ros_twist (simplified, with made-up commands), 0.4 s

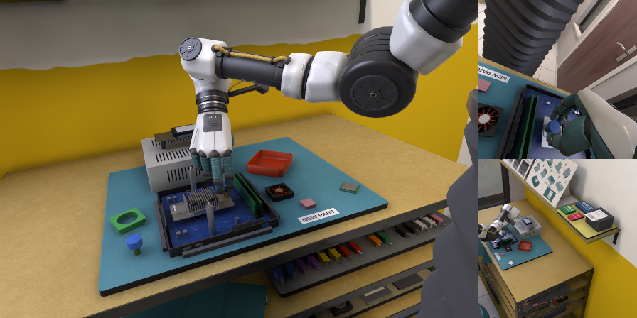R 418 -357 70, 0 0 -100, -28 96 0, 19, tips 16 28 125, 24 63 125, 6 63 125, -10 42 56, -22 42 51. Base. Camera 234 118 356, 28 -86 -42, -96 -27 -7

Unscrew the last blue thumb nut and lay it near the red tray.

twist: {linear: {x: 0.003, y: 0.000, z: -0.002}, angular: {x: 0.00, y: -0.01, z: -1.14}}
gripper: {position: 0.028}
thumb: {thumb_x: -0.001, thumb_y: -0.014, thumb_z: 0.001}
index: {index_x: 0.000, index_y: 0.010, index_z: 0.001}
middle: {middle_x: 0.000, middle_y: 0.013, middle_z: 0.001}
ring: {ring_x: 0.001, ring_y: -0.002, ring_z: 0.003}
little: {little_x: 0.000, little_y: 0.000, little_z: 0.000}
cmd_vel: {linear: {x: 0.000, y: 0.000}, angular: {z: 0.000}}
